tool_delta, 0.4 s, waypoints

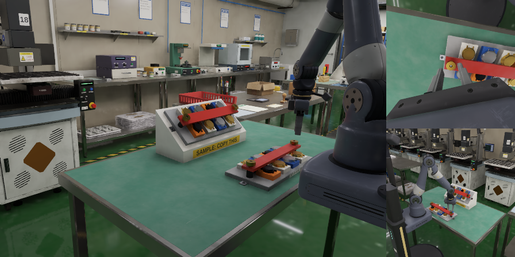R 402 294 1079, 0 100 0, -28 0 -96, 36. Base. Camera 404, 1 27 96, 100 -3 0

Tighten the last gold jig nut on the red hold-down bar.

R552509439499500500552 B500500500
